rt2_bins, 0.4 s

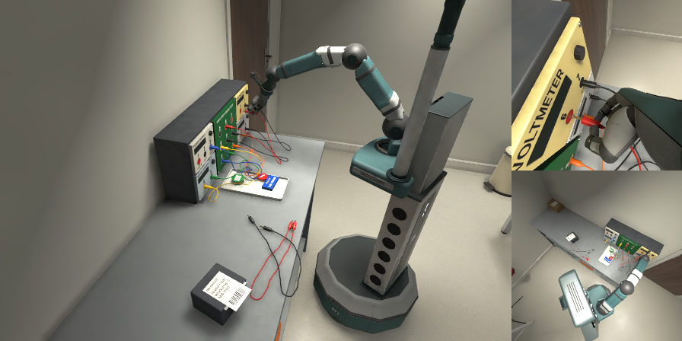R 674 275 177, 22 71 -67, 29 -70 -65, 2, tips 18 34 107, 18 57 108, 6 45 62. Base. Camera -386 1242 857, 59 -56 -58, -69 -72 0

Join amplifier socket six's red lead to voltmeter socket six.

0 135 132 128 128 129 128 254 128 128 128 128 128 128 128 128 128 128 128 128
